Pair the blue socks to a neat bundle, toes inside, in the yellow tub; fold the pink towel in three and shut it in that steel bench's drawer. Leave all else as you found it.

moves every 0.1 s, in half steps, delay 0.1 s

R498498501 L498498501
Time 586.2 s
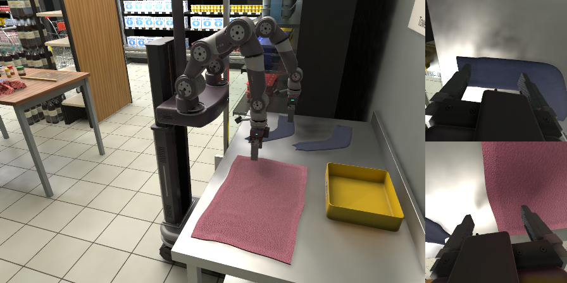C528 R543662519500600500471500404094e523537526 L600661609500600500471500404094e561546619

R498494501 L498494501
R498482501e502484499 L498482501e502484499
R498466501e504468499 L498466501e502466499
R498454501e500456500 L498452501e500456500
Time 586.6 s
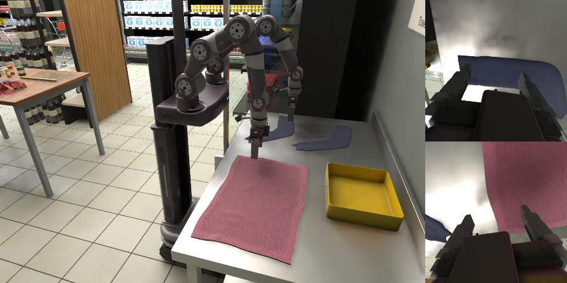C528 R543657519500600500471500404094e523533526 L600657609500600500471500404094e561542619

R498446501e492450502 L498446501e496452501
R498448501e494454502 L498448501e496454501
R498456501e500460500 L498456501e500460500
R498462501e504462499 L498462501e502464499
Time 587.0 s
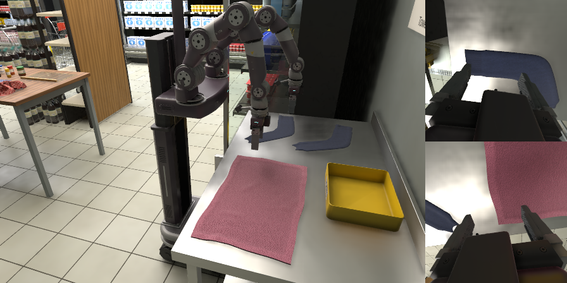C528 R543647519499600500471500404094e522523526 L600646609500600500471500404094e560532620

R498462501e504462499 L498460501e502462499
R500464500e506466498 L498464501e504464499
R500476500e510476497 L498478501e508476498
hold
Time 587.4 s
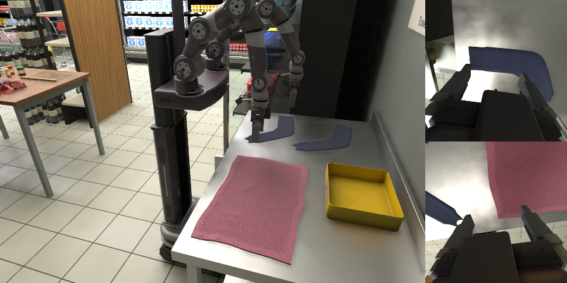C528 R543640519500600500471500404094e523516526 L600639609500600500471500404094e561525619

hold
hold
hold
hold
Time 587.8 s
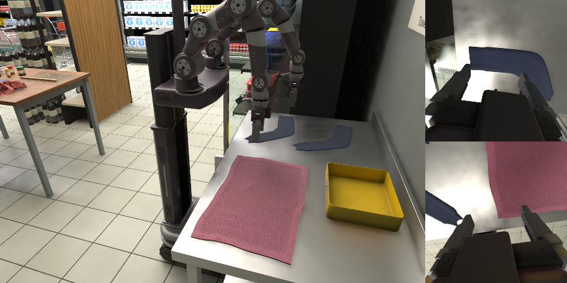C528 R543640519499600500471500404094e523516526 L600640609500600500471500404094e561525619

R517504509499496498496 L519502494498502494496
R544510520499492496488 L546510486496504487487
R569518530499488496500 L575518480494504479500
R588522537498484494492 L593522475491506476492
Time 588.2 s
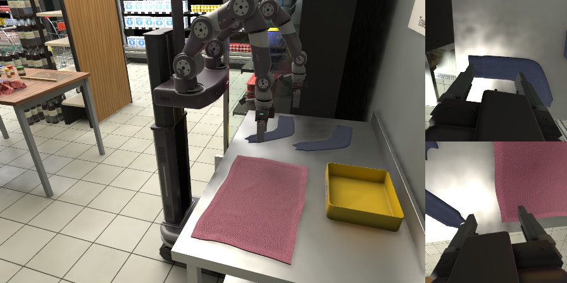C528 R554643524502600499477500403074e528519529 L612643606511599497468500405073e564529618

R595524539500482492500 L600522470490508474500
R594524541500480492492 L602522470490508472492
R594524541500480492500 L602522470489506470500
R595524541500482492492 L600520470489506470491
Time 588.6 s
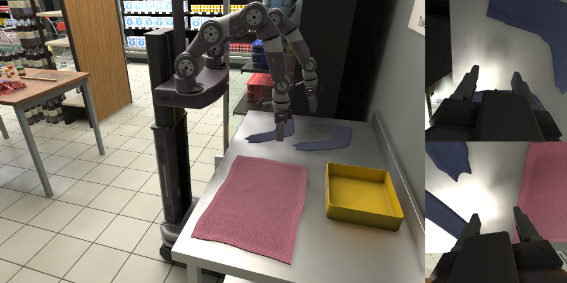C528 R573648531506600499490500400066e538529536 L632648600527596489464500407065e571541617

R595522541500482492500 L600520470487508470500
R595524541502482491492 L602520470487508470492
R595524541502482491500 L602520470487506470500
R593522539500482492496 L597518469487506470496
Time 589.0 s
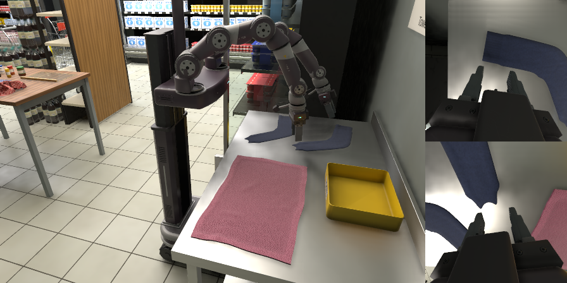C528 R594654540510599500504500400050e546541541 L655653593545587479459500409048e576558617

R574518532500484494500 L578514475489506476500
R552512522503490495500 L555508482492504481500
R526504511501494496500 L526502490
hold
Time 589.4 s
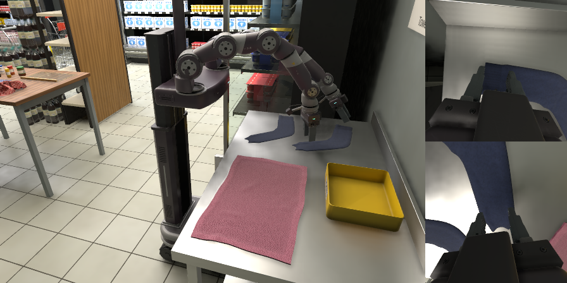C528 R607658546513599501512500401046e550550544 L668656590555579473456500410044e578572618

hold
L498496501
hold
hold
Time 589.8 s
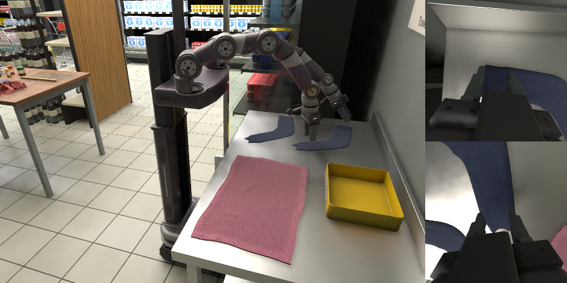C528 R607657546514599501512500401046e550550544 L668656589555579473456500410044e578573618

hold
hold
L494496500
R496496499 L492494500
hold
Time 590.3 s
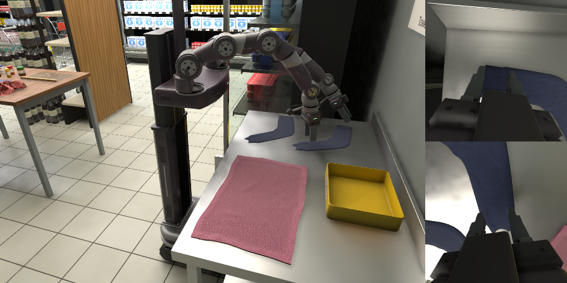C528 R607657546514599501512500401046e550550544 L668656589555579473456500410044e578572618

hold
hold
R494516500 L491516498501500502500
R489534499 L487534498501502504500
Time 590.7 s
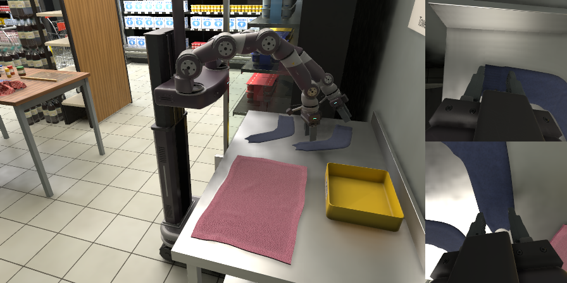C528 R607658546514599501512500401046e550551544 L668656589555579473456500410044e578573618

R489544499 L487544500501502504500
R491544498500502500500 L489542499503500503500
R494532500 L492534500
R496520499 L496518499
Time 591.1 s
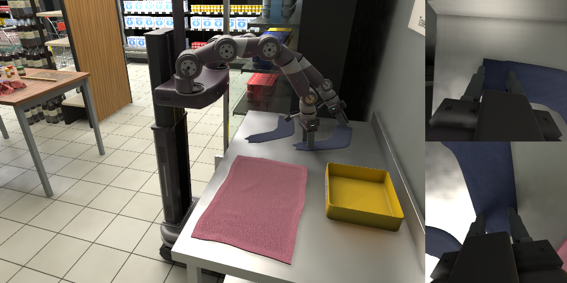C528 R605667546513599501512500401046e551558544 L666666589552581474455500410044e578581617

R496512499 L496510499
R496512499 L496510499
hold
hold
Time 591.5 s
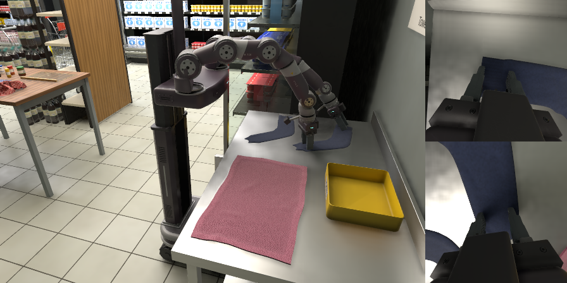C528 R605668546514599501511500401046e552559544 L666667589553581474456501410044e578583617

R498506501500500500490 L492504494501500502490
R500502500500500500490 L488500489501500502490
R500500500500500500490 L488498487501500502490
R500500500500500500490 L490498486500500500490
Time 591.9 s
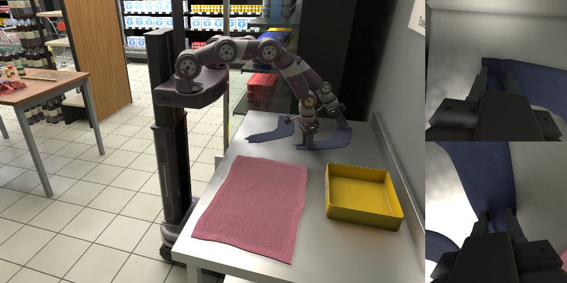C528 R606668546514599501511500401026e552558544 L665667587552581474456500410033e578581616

R500502500500500500490 L490498488500500500490
R502500499500500500490 L488498489500500500490
R500500500500500500492 L491498492500500500490
R500498500500500500492 L495496497500500500493
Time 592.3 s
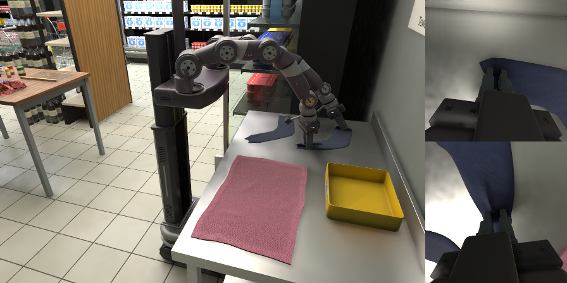C528 R606668546513599501511500401009e552559544 L663667585553581474456501410013e577580614

R498498501500500500495 L498496499500502500494
R498494501 L496492501500500500495
R495474504 L490472503501500502500
R493454506500498500500 L482454501501500502500
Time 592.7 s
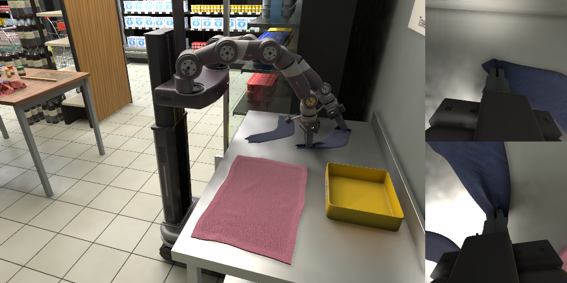C528 R606667546513599501511500401004e551557545 L663666585552581475456500410003e577576614

R493454506 L480454502
R493468504500500500490 L484466503501498502500
R496484501 L492482502
hold
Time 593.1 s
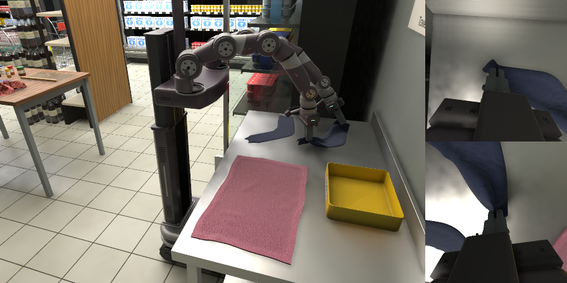C528 R605659547514599501512500401004e550551545 L660657585552582475456500410003e577567614

hold
hold
R494496502500498500500 L492494502
R483484507501498502500 L481482508
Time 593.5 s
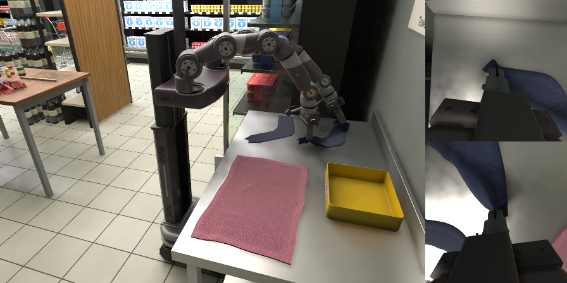C528 R605659547513599501513500401004e550550545 L660657585551582475456500410003e577567614

R472468510499496504500 L467468514501498504500
R455454517498494509500 L445454525505494509500
R438450525499492511500 L425448535506492513500
R427460528499492511500 L411462543508490519500
